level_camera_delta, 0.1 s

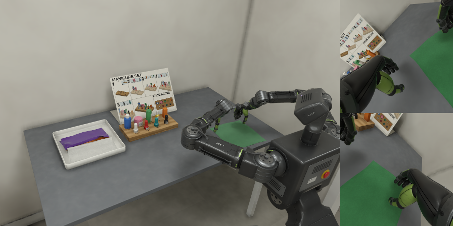R 470 869 1403, 1 100 0, -53 1 84, 46, tips 15 16 124, 21 77 126, 4 78 126, -13 78 122, -27 80 109. L 285 868 1307, 0 100 -1, 39 0 -92, 46, tips 15 -16 125, 21 -77 125, 4 -77 125, -13 -78 121, -27 -79 109. Base. Camera 967, 2 51 86, 100 -5 0

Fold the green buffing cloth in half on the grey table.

R499500500500500500501t500500500i500500500m500500500r500500500l500500500 L499500500500500500501t500500500i500499500m500500500r500501500l500500500 B493467498
